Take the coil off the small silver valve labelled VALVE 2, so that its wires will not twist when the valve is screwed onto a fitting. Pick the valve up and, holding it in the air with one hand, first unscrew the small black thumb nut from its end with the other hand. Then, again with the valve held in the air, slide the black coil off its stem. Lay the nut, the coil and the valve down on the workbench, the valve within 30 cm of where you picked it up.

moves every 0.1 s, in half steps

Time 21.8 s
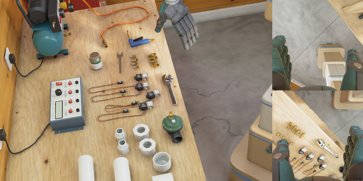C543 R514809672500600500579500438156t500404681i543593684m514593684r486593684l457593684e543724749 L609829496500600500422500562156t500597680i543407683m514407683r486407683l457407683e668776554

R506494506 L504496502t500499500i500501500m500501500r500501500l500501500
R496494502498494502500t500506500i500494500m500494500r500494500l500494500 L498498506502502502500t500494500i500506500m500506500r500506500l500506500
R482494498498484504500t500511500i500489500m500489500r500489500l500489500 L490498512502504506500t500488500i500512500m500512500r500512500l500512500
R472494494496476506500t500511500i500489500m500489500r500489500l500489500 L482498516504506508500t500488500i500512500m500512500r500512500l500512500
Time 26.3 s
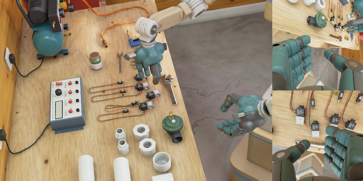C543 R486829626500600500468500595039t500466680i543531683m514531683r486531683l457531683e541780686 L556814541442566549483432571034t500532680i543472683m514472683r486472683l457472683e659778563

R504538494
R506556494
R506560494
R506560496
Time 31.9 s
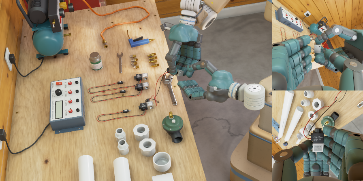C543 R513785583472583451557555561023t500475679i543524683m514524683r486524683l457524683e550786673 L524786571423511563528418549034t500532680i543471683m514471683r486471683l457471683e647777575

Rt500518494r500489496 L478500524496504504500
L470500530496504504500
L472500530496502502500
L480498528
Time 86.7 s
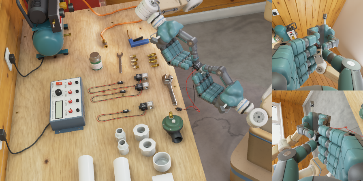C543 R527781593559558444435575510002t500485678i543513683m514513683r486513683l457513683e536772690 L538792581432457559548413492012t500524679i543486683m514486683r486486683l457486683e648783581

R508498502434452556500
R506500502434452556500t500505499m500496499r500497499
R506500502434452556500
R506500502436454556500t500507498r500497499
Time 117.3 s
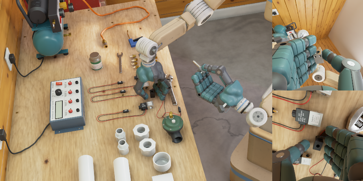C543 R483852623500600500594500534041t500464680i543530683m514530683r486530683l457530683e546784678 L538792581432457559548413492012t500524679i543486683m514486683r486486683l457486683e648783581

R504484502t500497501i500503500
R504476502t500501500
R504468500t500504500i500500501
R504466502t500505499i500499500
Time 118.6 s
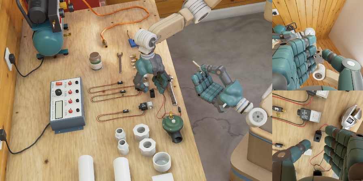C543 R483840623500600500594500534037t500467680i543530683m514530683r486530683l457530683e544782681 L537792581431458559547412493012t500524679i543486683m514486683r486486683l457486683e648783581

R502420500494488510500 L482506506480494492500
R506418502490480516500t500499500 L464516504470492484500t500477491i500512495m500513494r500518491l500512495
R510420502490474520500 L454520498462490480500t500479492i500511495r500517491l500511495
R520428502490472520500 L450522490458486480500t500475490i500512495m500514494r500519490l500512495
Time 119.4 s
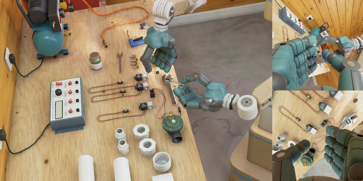C543 R491809620478596482571528564040t500466681i543532683m514532683r486532683l457532683e542780699 L517803575417506555525415546012t500524679i543486683m514486683r486486683l457486683e642774578

R550448418486472504500 L486500478478488494500t500468485
R545456404486478498500 L498496488490492496500t500470486m500516493
R543458400486480498500 L502494496494496498500t500473489i500513495m500514494r500519490l500513495
R545454404486480498500 L504492498494498500500t500478492i500511496m500512495r500517492l500511496
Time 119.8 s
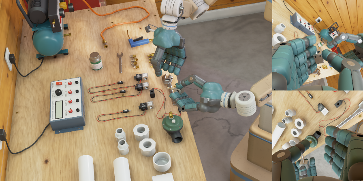C543 R500799600481593469558536573040t500466681i543532683m514532683r486532683l457532683e543782685 L514804570414515549519420557012t500524679i543486683m514486683r486486683l457486683e642774578

R546454416486482498500 L504492500494498500500t500479492i500510496l500510496
R544456426488484500500 L506492502496498500500
R536464442490486500500 L506490504498498500500
R528472456492490500500 L508492502498498500500
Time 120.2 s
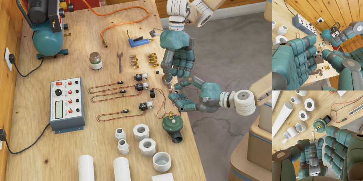C543 R509791583486590459549542576040t500466681i543532683m514532683r486532683l457532683e545781671 L512804569414516548518422560012t500524679i543486683m514486683r486486683l457486683e641773578

R518484478496494500500
R508492494
hold
hold
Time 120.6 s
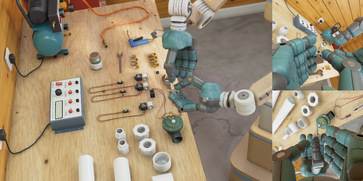C543 R511789580487590457547543577040t500466681i543532683m514532683r486532683l457532683e546781669 L512804569413517547518422560012t500524679i543486683m514486683r486486683l457486683e641773578

hold
hold
L512490504
R504496500 L514490504
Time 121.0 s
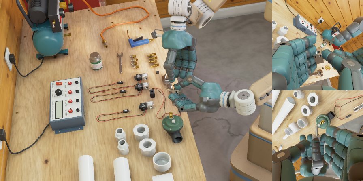C543 R511789580488590457547543577040t500466681i543532683m514532683r486532683l457532683e546781669 L513803569413517547518422560012t500524679i543486683m514486683r486486683l457486683e642774578

hold
L512494506
hold
L510492506
R504498498
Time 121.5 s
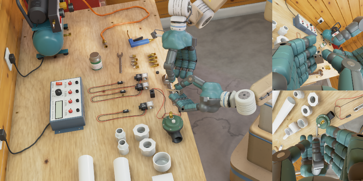C543 R511789580488590457547543577040t500466681i543532683m514532683r486532683l457532683e546781669 L513803569413517547518422560012t500524679i543486683m514486683r486486683l457486683e642775579

R508510488
R510524476500502498500
R508532472
R508532474
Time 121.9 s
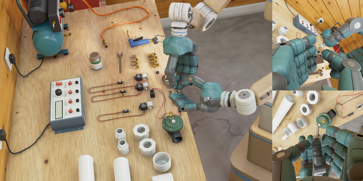C543 R511795576488590458549542576040t500466681i543532683m514532683r486532683l457532683e549783665 L513803569413517547518422560012t500524679i543486683m514486683r486486683l457486683e642775579

R506528480500500500500
R504520488
R502508496
hold
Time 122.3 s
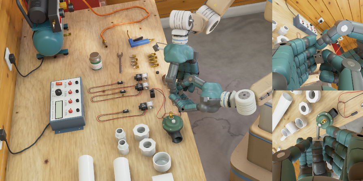C543 R512800573488590458549542576040t500466680i543532683m514532683r486532683l457532683e552785663 L513804569413517547518422560012t500524679i543486683m514486683r486486683l457486683e642775579

Lt500474490i500512495m500513494r500518491l500512495
Lt500471487i500514494m500515493r500520490l500514494
Rt500503500i500497500m500497500r500497500l500497500 Lt500467484i500516493m500516492r500521489l500515493
Rt500505500i500491500m500491500r500491500l500491500 Lt500467485m500516493
Ri500495500m500495500r500495500l500495500
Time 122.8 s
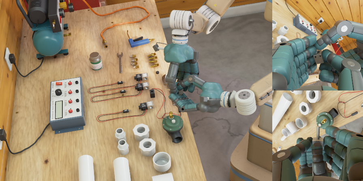C543 R512800573488590457549543576035t500467680i543528683m514528683r486528683l457528683e552785663 L513804569413517547518422560011t500524679i543486683m514487683r486486683l457487683e642775579

Rt500505500i500495500m500495500r500495500l500495500
Rt500505500i500496500m500501500r500501500l500496500 Lt500471488i500514495m500515494r500519490l500514495
Rt500505500 Lt500468485i500515494m500516493r500521489l500515494
Rt500506500m500501500r500501500
Rt500504499i500498500m500498500r500498500l500498500
Rt500511496i500495499m500495499r500495499l500495499
Rt500518492i500492497m500492497r500492497l500492497
Rt500522491i500490497m500490497r500490497l500490497
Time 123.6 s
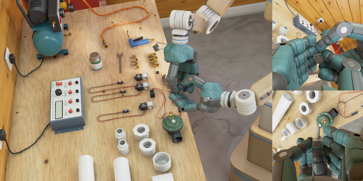C543 R512800573488590457549543576027t500472680i543524684m514524684r486524684l457524684e552785663 L513804569413517547518422560011t500524679i543486683m514486683r486486683l457486683e642775579

hold
Rt500520493m500490497r500490497
hold
Ri500491497l500491497
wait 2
Lt500477491i500511496m500512495r500515493l500511496
Lt500493498i500503499m500503499r500504498l500503499
Lt500501500i500499500m500499500r500499500l500499500
Lt500501500i500499500m500499500r500499500l500499500
Lt500502500i500499500m500499500r500499500l500499500
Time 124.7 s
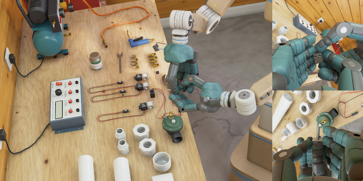C543 R511800573488590457549543576024t500473679i543523683m514523683r486523683l457523683e552785663 L513804569413517547518422560016t500526680i543484683m514484683r486484683l457484683e642775579

Lt500502499i500498499m500498499r500498499l500498499
Lt500506500i500493500m500492500r500492500l500493500
Lt500508500i500491500m500489500r500489500l500491500
Lt500505501m500488500
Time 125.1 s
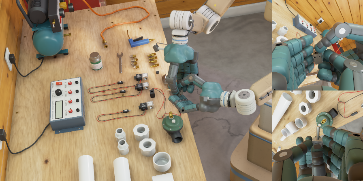C543 R512800573488590458549542576024t500474679i543523683m514524683r486524683l457523683e552785663 L513803569413517547518422560029t500531680i543476683m514476683r486476683l457476683e642775579

Lt500501501i500496500m500494500r500495500l500496500
L514494502t500498500m500498500
L528490494t500498500
L546486484
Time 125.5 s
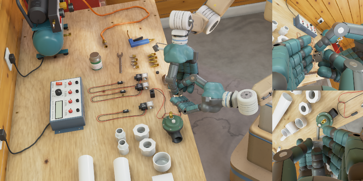C543 R511800573489590458549542576024t500474679i543523683m514524683r486524683l457523683e552785663 L516803567413517547517422561032t500531680i543473683m514473683r486473683l457473683e644777579

R504496502 L564484474
R496500504504492504500 L570486466498500500500
R472512516512472514500 L568494454496500496500
R448522528518452522500 L558502448494498494500
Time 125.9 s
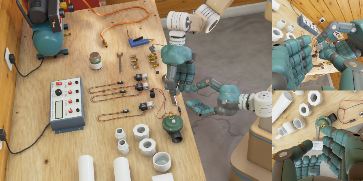C543 R507802575488592461534540585024t500474679i543523683m514524683r486524683l457523683e551784663 L530801558413520545515423563032t500531680i543473683m514473683r486473683l457473683e654786578

R434532540522438526500 L546510444490498492500
R432532548526432526500 L536512448490498490500
R432528552526430526500 L534508446490496490500
R434524554524430522500 L538508446490496490500
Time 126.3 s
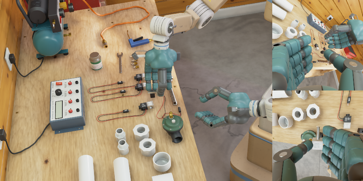C543 R491810585488596473480524595024t500474679i543523683m514524683r486524683l457523683e545779666 L537805545414530541507428569032t500531680i543473683m514473683r486473683l457473683e659786572

R438524558524432518500 L540508446490496490500
R440522562524432516500 L540506446490496490500
R442520566522430514500 L540504448492496490500
R444520568522430512500 L540504446492496488500
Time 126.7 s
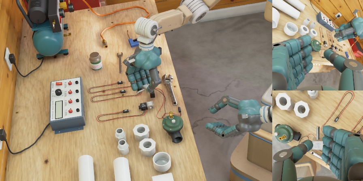C543 R477816599490598484432505573024t500474679i543523683m514524683r486524683l457523683e540773669 L545808533415539536500432573032t500531680i543473683m514473683r486473683l457473683e663785566

R446518572522430510500 L540502446490494488500
R450516572520432506500 L540500448490494490500
R456520572518434504500 L542502450492494490500
R464534566516440502500 L538500456492496490500
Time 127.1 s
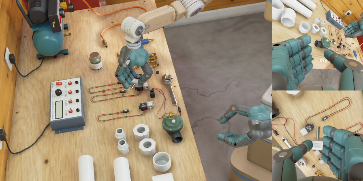C543 R466822614492600494405494531024t500474679i543523683m514524683r486524683l457523683e536768671 L553809521418549529491438578032t500531680i543473683m514473683r486473683l457473683e667783561

R480558544510462502500 L526498472
R494576520504484502500 L512496488498498498500
R504586506
R506580500 L504496502
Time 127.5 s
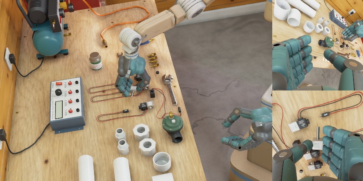C543 R463840619493600496402494518024t500474679i543523683m514524683r486524683l457523683e537768670 L555809518418551528489439579032t500531680i543473683m514473683r486473683l457473683e669782559

R510566500
R510550500
R510536500
R510522502
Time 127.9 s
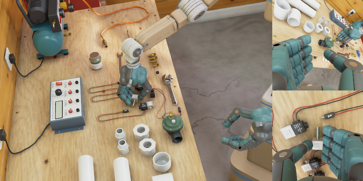C543 R463851618493600496402494518024t500474679i543523683m514524683r486524683l457523683e538768665 L555809518418551528489439579032t500531680i543473683m514473683r486473683l457473683e669782559

R510508502
Rt500518494m500490497r500490497
hold
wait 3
L502496502
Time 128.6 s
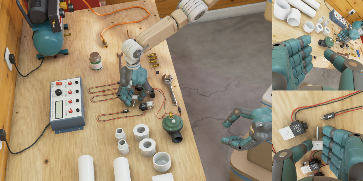C543 R463852618492600497402493518023t500474679i543523683m514524683r486524683l457523683e538768664 L555809518418551528489439579032t500531680i543473683m514473683r486473683l457473683e669782559

L500498500
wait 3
Rt500511497i500494498m500493498r500493498l500494498
Rt500503500i500499500m500498500r500498500l500499500
Rt500499500i500501500m500501500r500501500l500501500
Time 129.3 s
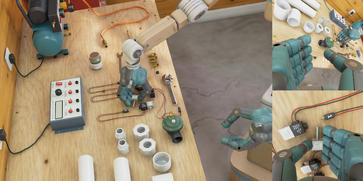C543 R463852618492600497402493518026t500473679i543525684m514525684r486525684l457525684e538768664 L554809518418551528489439579032t500531680i543473683m514473683r486473683l457473683e668781559

Rt500499500i500502500m500502500r500502500l500501500
Rt500498500i500502500m500502500r500502500l500502500
Rt500497500i500502500m500502500r500502500l500502500
Rt500495500i500503500m500504500r500504500l500503500
Rt500495500
Rt500495500
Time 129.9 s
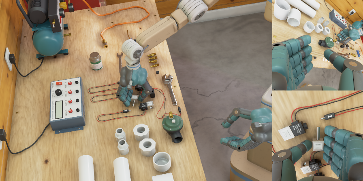C543 R463852618492600496402493518033t500471679i543529684m514529684r486529684l457529684e538768664 L554809518418551528489439579032t500531680i543473683m514473683r486473683l457473683e668781559

Rt500495500m500501499r500501499
R510490504t500495500
R510470504
R506444504t500499501i500501500m500501500r500501500l500501500
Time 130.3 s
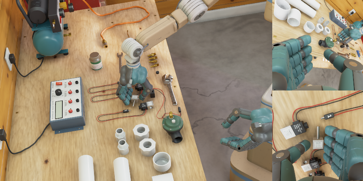C543 R463849618492600496402493518037t500467679i543529683m514529683r486529683l457529683e539769665 L554810518418551528489439579032t500531680i543473683m514473683r486473683l457473683e668781559

R504420506
R496406510500498504500t500500501i500501500m500501500r500501500l500501500
R482396520500496512500t500500501i500501500m500501500r500501500l500501500
R472394532500496516500
